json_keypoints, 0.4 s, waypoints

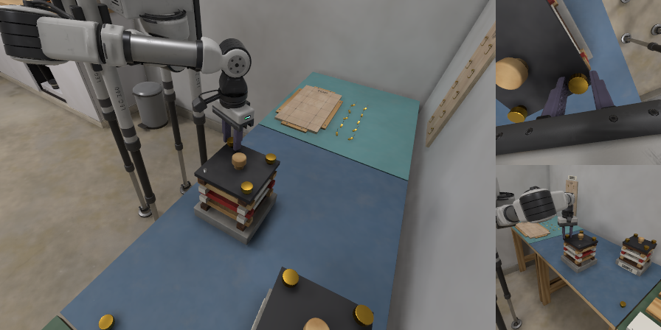R 571 -11 194, 0 0 -100, -100 0 0, 34. Base. Camera 985 -347 613, -52 51 -69, 66 75 6
{"arm": {"points": [571.5, -10.7, 314.1, 598.3, -10.8, 194.0, 544.6, -10.7, 194.1]}, "base": [0.0, 0.0, 0.000]}

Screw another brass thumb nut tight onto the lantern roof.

{"arm": {"points": [571.5, -10.0, 314.6, 588.0, 11.3, 194.7, 555.0, -31.1, 194.6]}, "base": [0.3, -0.2, 0.000]}
